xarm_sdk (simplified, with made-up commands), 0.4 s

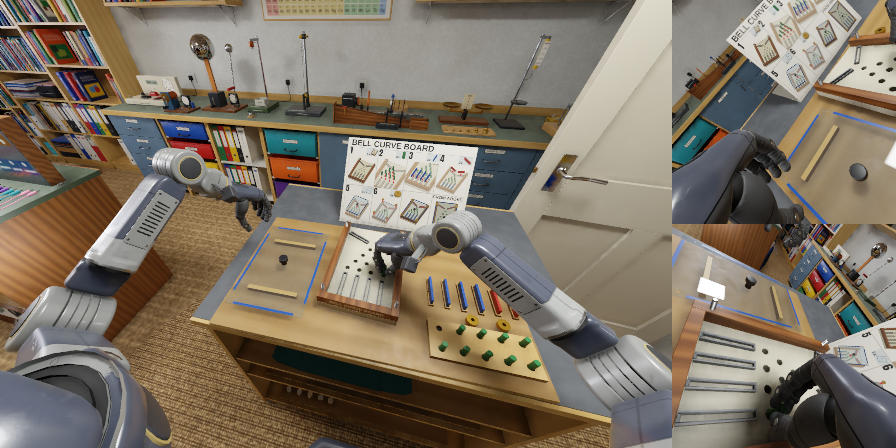R 532 -29 65, 1 2 -100, 56 83 2, 2, tips 16 38 124, 24 54 125, 6 56 125, -10 42 56, -22 42 51. L 551 333 151, 0 0 -100, -91 42 0, 39, tips 15 -20 124, 21 -74 125, 4 -74 125, -12 -74 122, -28 -76 109. Base. Camera 117 19 563, 74 16 -65, 21 -98 0
right.set_servo_cartesian([532.4, -28.6, 64.8, 178.7, -0.2, 145.9])
right.set_gripper_position(21)
right.move_thumb(15.7, 37.8, 124.0)
right.move_index(24.5, 54.4, 125.5)
right.move_middle(6.3, 55.9, 125.1)
right.move_ring(-10.5, 42.5, 55.7)
right.move_little(-22.2, 42.1, 51.0)
left.set_servo_cartesian([550.8, 333.4, 151.2, 180.0, 0.1, -115.1])
left.set_gripper_position(348)
left.move_thumb(15.3, -19.7, 124.1)
left.move_index(20.9, -73.8, 125.1)
left.move_middle(4.1, -74.2, 125.0)
left.move_ring(-12.4, -74.3, 121.7)
left.move_little(-27.5, -76.2, 109.3)
base.move(0.0, 0.0, 0.0)

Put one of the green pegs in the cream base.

right.set_servo_cartesian([532.0, -29.2, 55.6, 178.7, -0.2, 145.8])
right.set_gripper_position(2)
right.move_thumb(16.3, 47.0, 120.9)
right.move_index(22.9, 49.0, 123.6)
right.move_middle(6.0, 50.9, 122.9)
right.move_ring(-10.7, 42.8, 55.4)
right.move_little(-21.6, 41.6, 51.3)
left.set_servo_cartesian([550.6, 333.2, 151.4, 179.9, 0.1, -115.1])
left.set_gripper_position(350)
left.move_thumb(14.8, -19.4, 123.6)
left.move_index(20.9, -74.0, 125.1)
left.move_middle(4.1, -74.0, 125.4)
left.move_ring(-12.4, -74.1, 121.7)
left.move_little(-27.5, -76.8, 109.3)
base.move(-0.1, -0.1, 0.0)
